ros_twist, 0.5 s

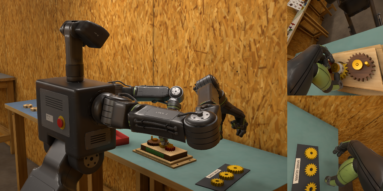R 427 -396 1041, 3 -1 -100, 94 -35 4, 67, tips 15 6 124, 24 88 125, 6 88 125, -10 40 66, -21 39 59. L 440 -54 926, -1 -2 -100, 91 41 -1, 18, tips 17 -24 106, 17 -69 107, 6 -44 74, -10 -40 66, -21 -39 60. Base. Camera -696 -1158 1453, 66 72 -20, 74 -67 0

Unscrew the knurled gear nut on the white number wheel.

right_twist: {linear: {x: -0.001, y: 0.000, z: 0.000}, angular: {x: 0.00, y: 0.00, z: 0.00}}
right_gripper: {position: 0.066}
right_thumb: {thumb_x: 0.000, thumb_y: 0.000, thumb_z: 0.000}
right_index: {index_x: 0.000, index_y: 0.000, index_z: 0.000}
right_middle: {middle_x: 0.000, middle_y: 0.000, middle_z: 0.000}
right_ring: {ring_x: 0.000, ring_y: 0.000, ring_z: 0.000}
right_little: {little_x: 0.000, little_y: 0.000, little_z: 0.000}
left_twist: {linear: {x: -0.003, y: 0.000, z: 0.002}, angular: {x: 0.00, y: -0.01, z: -1.28}}
left_gripper: {position: 0.018}
left_thumb: {thumb_x: 0.000, thumb_y: 0.000, thumb_z: 0.000}
left_index: {index_x: 0.000, index_y: 0.000, index_z: 0.000}
left_middle: {middle_x: 0.000, middle_y: 0.000, middle_z: 0.000}
left_ring: {ring_x: 0.000, ring_y: 0.000, ring_z: 0.000}
left_little: {little_x: 0.000, little_y: 0.000, little_z: 0.000}
cmd_vel: {linear: {x: 0.000, y: 0.000}, angular: {z: 0.000}}
